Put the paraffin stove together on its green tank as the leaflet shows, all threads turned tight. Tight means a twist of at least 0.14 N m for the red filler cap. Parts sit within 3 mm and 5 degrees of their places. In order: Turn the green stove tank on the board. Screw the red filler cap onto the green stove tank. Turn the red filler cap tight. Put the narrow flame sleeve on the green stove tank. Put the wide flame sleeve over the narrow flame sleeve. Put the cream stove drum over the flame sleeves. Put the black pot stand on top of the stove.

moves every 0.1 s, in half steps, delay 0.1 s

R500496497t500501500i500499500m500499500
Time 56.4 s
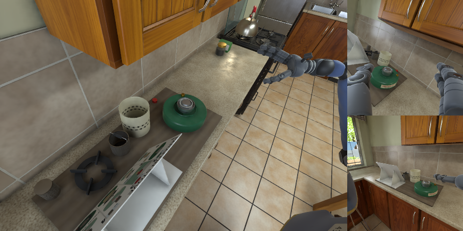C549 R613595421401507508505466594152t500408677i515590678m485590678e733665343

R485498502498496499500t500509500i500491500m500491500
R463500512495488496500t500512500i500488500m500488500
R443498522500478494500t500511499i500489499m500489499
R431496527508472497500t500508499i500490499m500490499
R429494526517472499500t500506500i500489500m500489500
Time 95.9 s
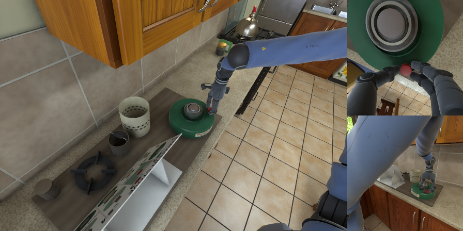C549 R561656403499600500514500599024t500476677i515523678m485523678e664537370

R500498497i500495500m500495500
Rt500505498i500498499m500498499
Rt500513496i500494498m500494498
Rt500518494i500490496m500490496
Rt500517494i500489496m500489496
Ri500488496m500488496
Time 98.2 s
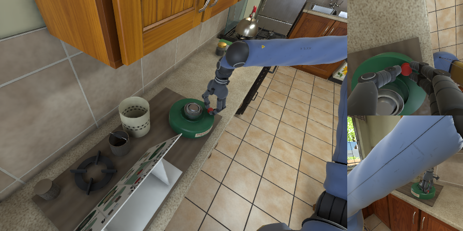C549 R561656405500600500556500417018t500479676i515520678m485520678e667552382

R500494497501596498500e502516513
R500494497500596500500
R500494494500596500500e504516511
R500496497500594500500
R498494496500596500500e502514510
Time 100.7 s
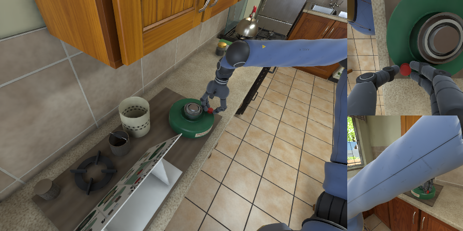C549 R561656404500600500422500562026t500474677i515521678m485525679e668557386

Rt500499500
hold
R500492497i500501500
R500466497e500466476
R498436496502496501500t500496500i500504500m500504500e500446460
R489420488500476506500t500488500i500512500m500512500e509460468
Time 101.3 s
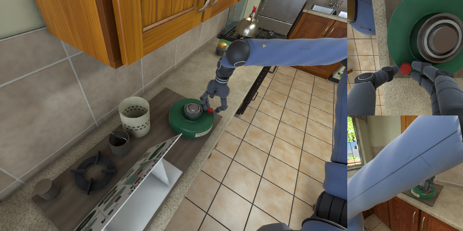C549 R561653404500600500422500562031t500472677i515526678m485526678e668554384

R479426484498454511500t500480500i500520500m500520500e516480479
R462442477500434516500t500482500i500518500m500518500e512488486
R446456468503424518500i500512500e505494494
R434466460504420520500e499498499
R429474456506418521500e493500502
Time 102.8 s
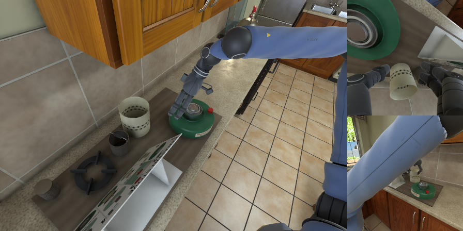C549 R510628374462591487483479404076t500450677i515548678m485548679e655547380

R420494448527430529500e465502504
R422494447530432529500
R423496443533436529500
R424500438533436529500e455500500
R427502435531438528500e453498496
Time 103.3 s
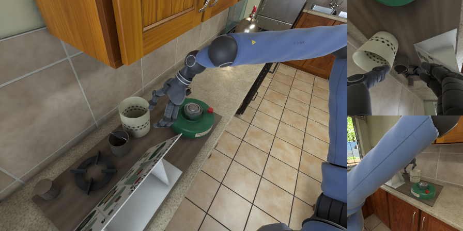C549 R488627360450585483548511413076t500450677i515548678m485548679e643544379

R428504431534440528500e449496495
R429506429536442529500e444496491
R429508429537442527500e442494487
R430510431537442527500e438496485
R429512429539444529500e435494483
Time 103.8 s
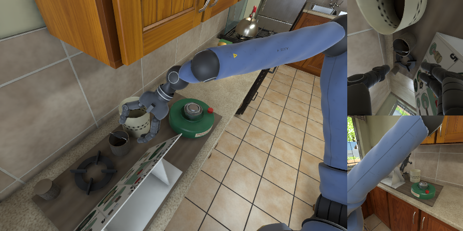C549 R468629342442578479579549462076t500450677i515548678m485548679e627541374

R428516434541444529500e431496479
R429520438543444530500e430498476
R427522441546442530500
R426522445547444531500
R423524451547444531500e423504469
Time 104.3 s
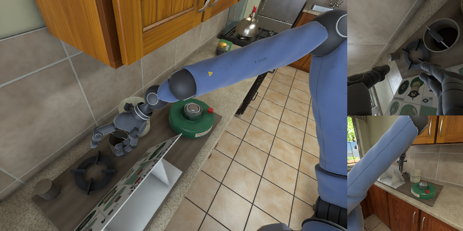C549 R447633325435572475565569530076t500450677i515548678m485548679e607538366

R423524454550444531500
R421524454552446532500
R421526454552446532500e418510457
R422528455555448535500e418512454
R425532458555450538500
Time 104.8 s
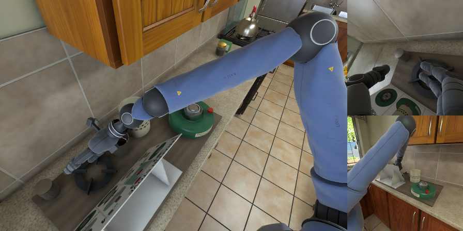C549 R426640313430566472516552584076t500450677i515548678m485548679e586538354

R438534464549456535500e436542497
R447534469545464534500e449564530
R460530478536472529500e459554525
R474524485527482521500e468530503
R488512487515490513500
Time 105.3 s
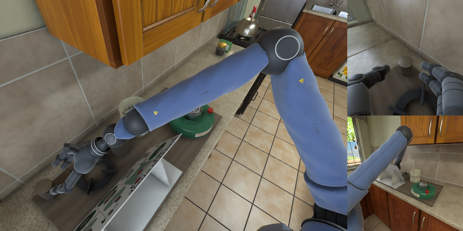C549 R409649304423556470469508595076t500450677i515548678m485548679e570547352

hold
hold
hold
R498498499
hold
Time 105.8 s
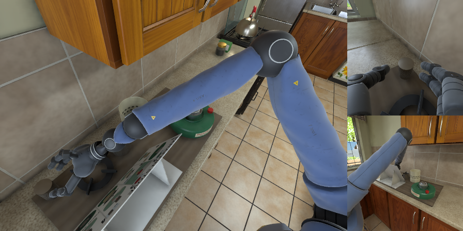C549 R408650303421554470465500594076t500450677i515548678m485548679e568549352

R491508495
R477526490501502499500
R464540487t500505500i500495500m500495500
R458544484500502500500
R462540485t500505500i500495500m500495500
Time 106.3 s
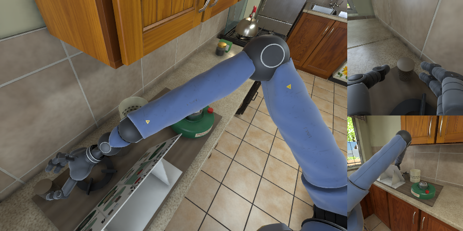C549 R403655301421555471465500594074t500451677i515548678m485547679e562553350

R472530489500502500500t500503499m500498499
R485518490t500501500i500499500
R494506495i500499500
hold
R501498498
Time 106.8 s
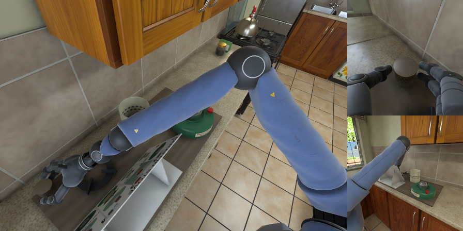C549 R396663299421555472466500594065t500456677i515543678m485543678e555559349

Rt500505500i500495500m500495501e495502496
hold
Rt500505500i500495500m500495500
Rt500506500i500495500m500494500
Rt500506500i500495500m500494500
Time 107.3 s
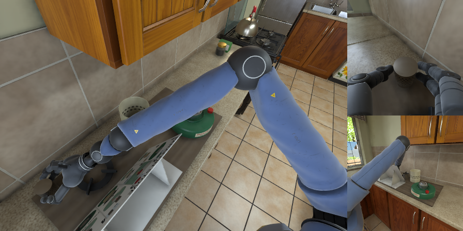C549 R396663299421555472466500594056t500460677i515539678m485538678e555558348

Rt500502500i500495500m500499500
Rt500503499i500498499m500498499
Rt500507498i500495499m500495499
Rt500511497i500493498m500492498
Rt500511497
Ri500492498m500491498
hold
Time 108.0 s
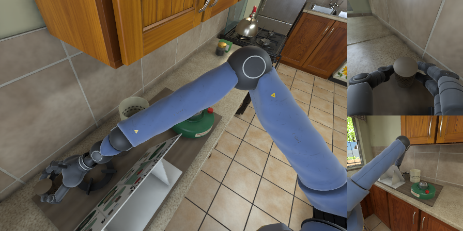C549 R396663299421555472466500594049t500464676i515536678m485536678e555558348

hold
R503472500
R507444504500502497500
R527426521498508490500
R549426535496512483500
R568430547498514485500e569438500
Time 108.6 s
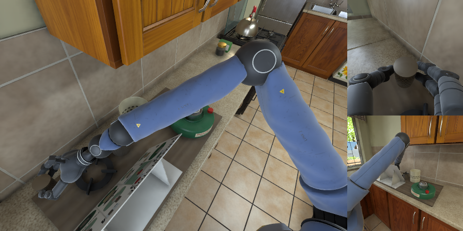C549 R399654301422557474469502595049t500464676i515536678m485536678e560552348

R581438553498516487500e580436503
R588446554498518490500
R591452554499518492500
R593456555501520493500
R591458554501520493500
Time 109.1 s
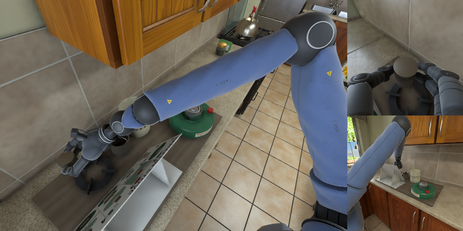C549 R421638316425564484485507599049t500464676i515536678m485536678e584535349

R593458552502520491500e589478526
R594460554504518493500e592482525
R593464558502520494500e591484524
R591466557502520494500e588496533
R593474558502522494500
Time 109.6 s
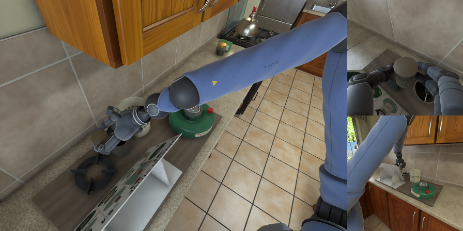C549 R447627332426567499504506600049t500464676i515536678m485536678e610527355

R594482559503522497500e587506529
R593486561504522498500e586516539
R595492565503520497500e582512527
R593496564503520497500e580524536
R593498564504522498500e582532540
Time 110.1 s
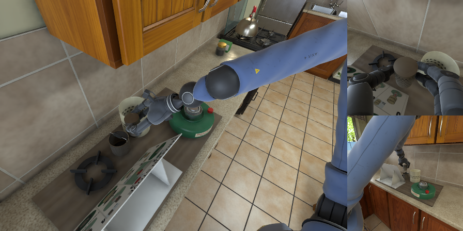C549 R473622350428568514523504597049t500464676i515536678m485536678e635529363

R592504568506522500500e580546549
R591502567506520502500e581548545
R592506568506520502500
R592506565507520504500e581544529
R592508565507520504500e582558537
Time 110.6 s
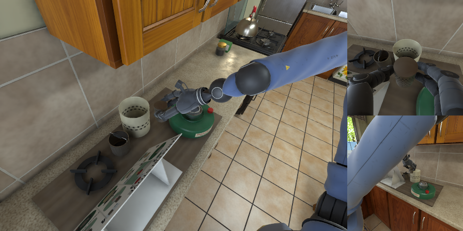C549 R499623370431566530541502591049t500464676i515536678m485536678e659540373

R592510568506520505500
R592512568506520505500
R590514564506520505500
R579514556506518505500e572568524
R567516548506514505500e563572526
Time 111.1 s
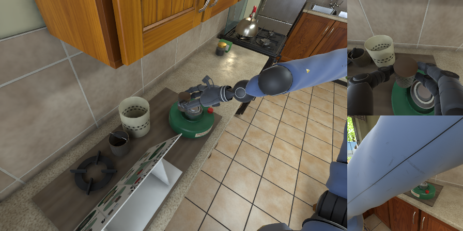C549 R524626388434560545557501582049t500464676i515536678m485536678e682554380

R551514539504510504500
R536508526503508503500
R520504510
R506498500
hold
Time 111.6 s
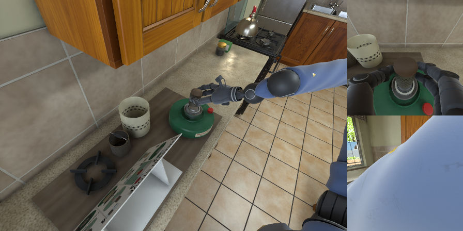C549 R537629398435556552563501578049t500464676i515536678m485536678e694566384

hold
R503516497502502501500
R504532498
R503534497502500501500
R501524498e511522509
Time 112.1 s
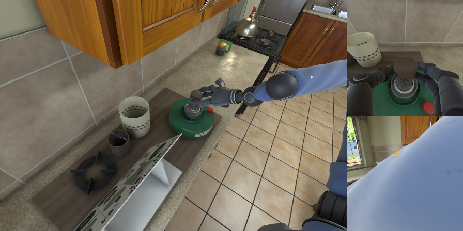C549 R537633398436555553564500577049t500464676i515536678m485536678e694568385

R501518496e509518508
R500514494e506516508
R498508496e508514507
Re507510504
hold
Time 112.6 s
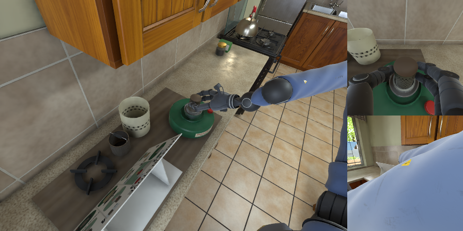C549 R537638398435555553564500577049t500464676i515536678m485536678e693570386

hold
Rt500508499i500494499m500494499
Rt500503500i500498500m500498500
Rt500499500i500501500m500501500
Rt500498500i500502500m500502500
Rt500497500i500503500m500503500
Rt500496500i500504500m500504500
Rt500491500i500509500m500509500
hold
Rm500505500
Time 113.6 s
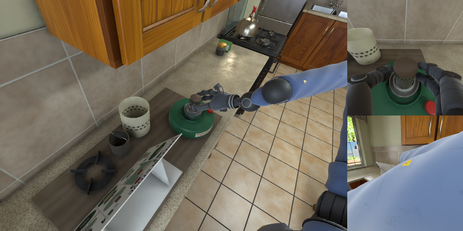C549 R537638398435555553564500577062t500457677i515541678m485541678e693570386

hold
hold
hold
R515474486
R525450474t500496500i500504500m500504500e537492479
R522436466500502497500t500488500i500512500m500513500e518474476
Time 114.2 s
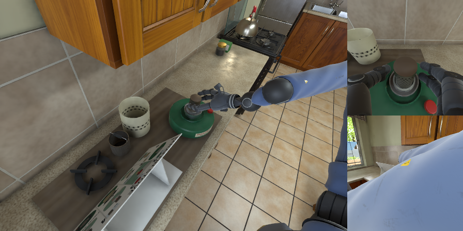C549 R539636398435555553564500577071t500452677i515546678m485546678e695570386

R509436463498504490500t500484500i500516500m500517500e487456478
R482446460498506485500e446426474
R462454458497510482500
R446462455496512480500
R435474453493512483500
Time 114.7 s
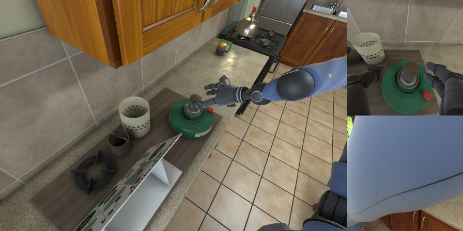C549 R538622388443561555567496574104t500436677i515562678m485563678e686553377

R426482454491512486500e380424461
R421490454489514491500e376436460
R413494450490516494500e369448462
R405500448490518494500e361458461
R403504447490518494500e361470461
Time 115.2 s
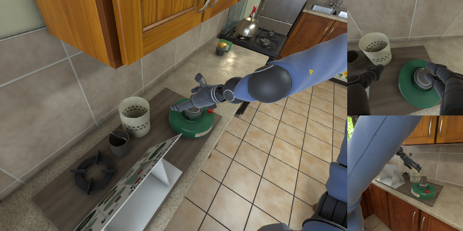C549 R518618376458572555575494565105t500436677i515563678m485563678e651531366

R400510444490518496500e361478458
R401514442491518498500e365488456
R403516438491520498500e365496453
R405520438493520499500e369504452
R405524438494520500500e372510449
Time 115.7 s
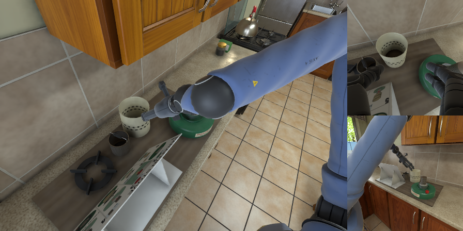C549 R491622361471579554586496551105t500436677i515563678m485563678e612525352

R407528436494520500500e375518446
R410532436497520500500e376524441
R413534439499520502500e380530440
R419538444497520503500e395524426
R431538455499520504500e413510408
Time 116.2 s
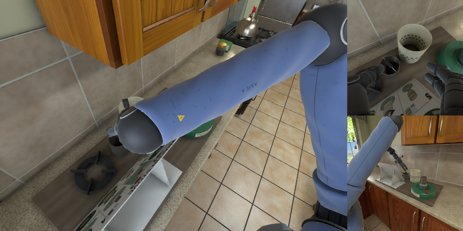C549 R466631345483582555595498533105t500436677i515563678m485563678e577530336

R446534468500518503500e433504409
R460528478500514503500e450504427
R477520487500508503500e470506455
hold
R500498500
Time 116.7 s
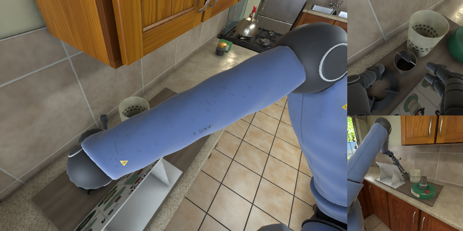C549 R452640337490582557598500517105t500436677i515563678m485563678e560532314

hold
hold
hold
R499516510
R499536523
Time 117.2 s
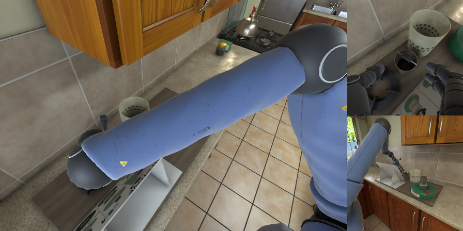C549 R452640337490582556598500518105t500436677i515563678m485563678e560532314

R496548529
R496548529t500504500i500496500m500496500
R497550527i500498500m500498500
R497546524t500508500i500495500m500495500
R498538520t500499500i500499500m500499500
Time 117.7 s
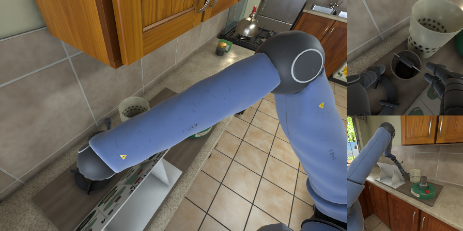C549 R450653345490582556598500518100t500438677i515561678m485561678e556538321

R498524514t500503500i500496500m500496500e488514508
R499512507t500499500i500499500m500499500
Rt500502500i500497500m500496500
Rt500499500i500501500m500501500
Rt500502500i500496500m500496500
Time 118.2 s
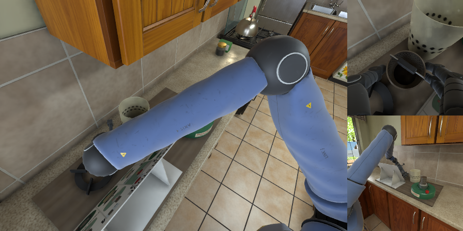C549 R450659348490582556598500518094t500441677i515557678m485557678e554541323

Rt500503500i500495500m500495500
Rt500504500
Rt500503500i500495500m500495500
Rt500503500i500495500m500495500
Rt500504500i500495500m500495500
Rt500501500i500499500m500499500
Rt500505500i500497500m500497500
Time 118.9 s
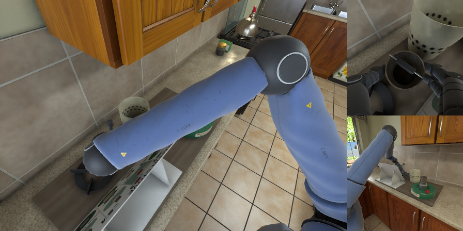C549 R450659348489582556598500518082t500446677i515551678m485551678e554541323

Rt500510499i500493499m500493499
Rt500513499i500491499m500491499
Ri500491499m500491499
Rt500513499i500489499m500489499
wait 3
R501472496498498499500
R507444492497494497500
R525424484494484495500
R543418479489472491500
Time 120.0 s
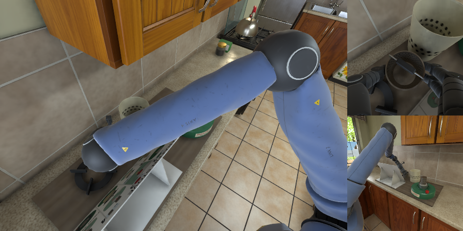C549 R451652347489583555598499521080t500447677i515550678m485550678e557538323

R563416486487466491500
R576422495485462492500e621448553
R586428509488462495500
R588432521490462496500
R584438534491464498500
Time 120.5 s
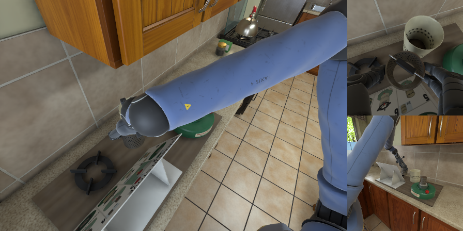C549 R470631346478589541585497553080t500447677i515550678m485550678e587523334

R584442544493462499500
R581446553496462499500e637498559
R580450560497464500500e634506554
R579454562497464500500e632516555
R581458566499464502500e631526554
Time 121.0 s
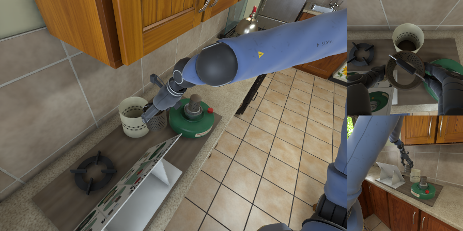C549 R492617360466590527561499580080t500447677i515550678m485550678e626521350

R579464567500466503500e628534549
R581466569500464506500e628540546
R581470569502464507500e623546542
R582476570502466507500e619552538
R582484570502468507500e613560535
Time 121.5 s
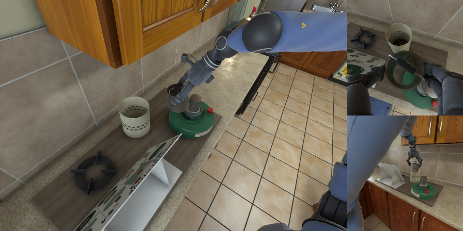C549 R515608379454588513530501595080t500447677i515550678m485550678e662530362

R578492569502468510500
R569502561502474510500e591582548
R560508550502478507500e571592555
R546510538500484506500e551586551
R531508528502490504500e536568537
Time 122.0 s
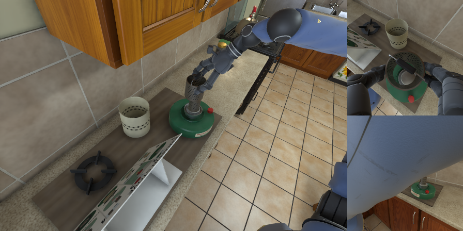C549 R534609396445583502504501600080t500447677i515550678m485550678e689550374

R516502512501494501500e518540522
Re506514508
R498496496
hold
R501500498
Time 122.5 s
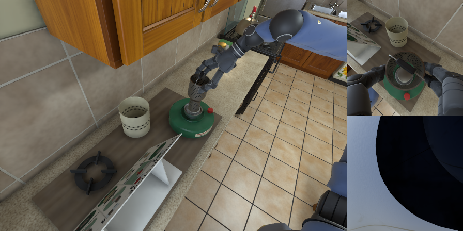C549 R537610399444583500500500600080t500447677i515550678m485550678e693558379

R501520498500504500500
R503542497502506501500
R503564497502506501500
R503574497502506501500e514534518
R500570497e510530516
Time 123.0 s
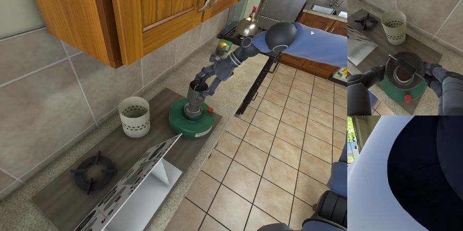C549 R538621400444582503504500600080t500447677i515550678m485550678e694563381

R500556494e508530515
R501544496e505526512
R501530496
R500520497
R500514497
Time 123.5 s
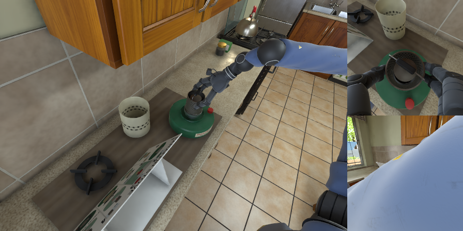C549 R538635399443582503505500600080t500447677i515550678m485550678e695568384

R500506497
R500500497
hold
hold
R500496497
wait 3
R498498496t500508500i500494500m500494500
R498500496500502500500t500501500i500499500m500499500
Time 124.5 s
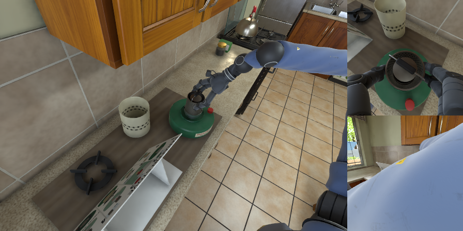C549 R538636400443582503505500600080t500447677i515550678m485550678e696570385

Rt500499500i500501500m500501500
Rt500497500i500502500m500502500
R500500497500498500500t500497500i500503500m500503500
Rt500494500i500507500m500507500
Rt500492500i500510500m500510500
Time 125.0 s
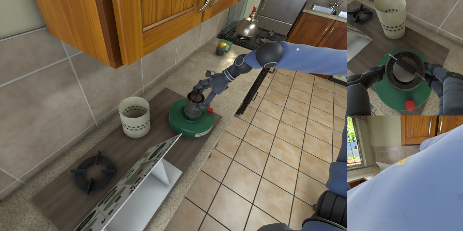C549 R538637400443582503505500600087t500443677i515553678m485553678e695570385

hold
hold
hold
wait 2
R514466496
R527436494t500497500i500503500m500503500
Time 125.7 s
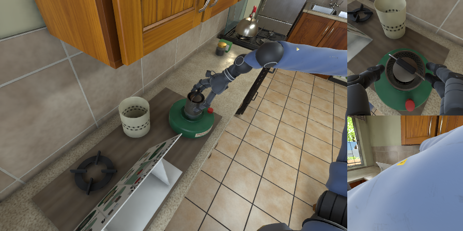C549 R538637400443582503505500600103t500436677i515562678m485562678e695570385

R531422492t500489500i500511500m500511500
R522424493503502500500t500481500i500519500m500519500
R492440488509506502500t500476500i500524500m500524500
R453460480513508506500t500485500m500516500
R419480468513512509500m500508500
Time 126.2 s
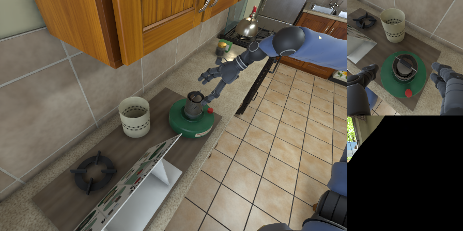C549 R542619398442581507507497600143t500416677i515582678m485582678e700566381

R398494461512516513500t500497499i500502500
R390504456511518515500e415464508
R389514453505520515500e404462506
R388518452504520517500e398468506
R389524453503520518500e391474505
